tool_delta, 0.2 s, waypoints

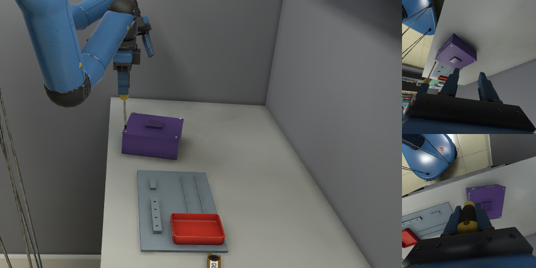R -166 513 1464, 4 99 13, -5 -13 99, 31. L -140 488 1740, 40 80 -44, 82 -9 57, 44. Base. Camera 735, 4 40 92, 99 -11 0

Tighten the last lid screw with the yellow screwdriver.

R499498500501500443469 L500500500 B500500500
